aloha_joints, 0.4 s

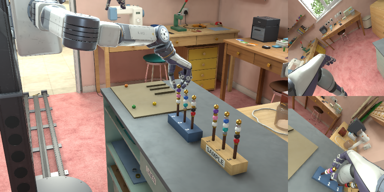R joints 83 83 -95 111 62 -49 39, 519 -413 173, -1 -1 -100, 100 0 -1, 17, tips 15 31 125, 24 63 125, 6 63 126, -10 40 63, -22 40 56. L joints 80 73 -51 117 69 -96 52, 500 375 385, 0 0 -100, -96 -29 0, 96, tips 15 12 123, 21 -106 124, 4 -106 125, -13 -107 122, -28 -104 102. Torso joints 758. Base. Camera -22 -1452 591, 33 87 -37, 93 -36 0
[1.391, 1.281, -0.891, 2.040, 1.206, -1.682, 0.912, 1.00, 0.015, 0.012, 0.123, 0.021, -0.106, 0.124, 0.004, -0.106, 0.125, -0.013, -0.107, 0.122, -0.028, -0.104, 0.102, 1.450, 1.447, -1.653, 1.940, 1.083, -0.856, 0.685, 0.18, 0.015, 0.031, 0.125, 0.024, 0.063, 0.125, 0.006, 0.063, 0.126, -0.010, 0.040, 0.063, -0.022, 0.040, 0.056, 0.758, 0.000, 0.000, 0.000]

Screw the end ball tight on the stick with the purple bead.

[1.391, 1.281, -0.892, 2.040, 1.205, -1.683, 0.912, 1.00, 0.015, 0.012, 0.123, 0.021, -0.106, 0.124, 0.004, -0.106, 0.125, -0.013, -0.107, 0.122, -0.028, -0.104, 0.102, 1.419, 1.427, -1.607, 1.716, 1.796, -0.789, -0.459, 0.16, 0.015, 0.034, 0.125, 0.024, 0.061, 0.125, 0.007, 0.060, 0.126, -0.010, 0.040, 0.065, -0.021, 0.040, 0.058, 0.758, 0.000, 0.000, 0.000]
